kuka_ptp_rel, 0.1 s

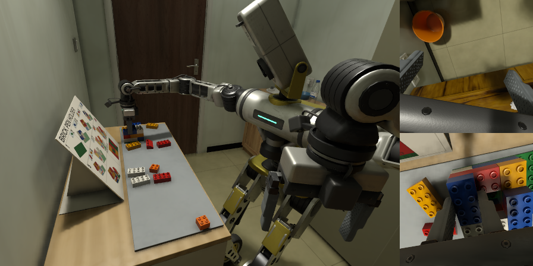R joints 64 85 -63 80 -92 91 7, 379 -566 872, 1 0 -100, -22 -97 0, 30. L joints 129 59 -103 99 -66 107 -90, 399 300 1075, 0 0 -100, -75 66 0, 110. Torso joints 333. Base. Camera 677 380 1331, -55 -71 -43, -81 59 6

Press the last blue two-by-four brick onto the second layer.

R: PTP_REL {A1 0.01, A2 0.05, A3 0.01, A4 0.11, A5 0.00, A6 0.01, A7 0.06}
R: GRIP(40.3)
L: PTP_REL {A1 0.01, A2 0.08, A3 0.00, A4 0.04, A5 -0.01, A6 0.01, A7 -0.02}
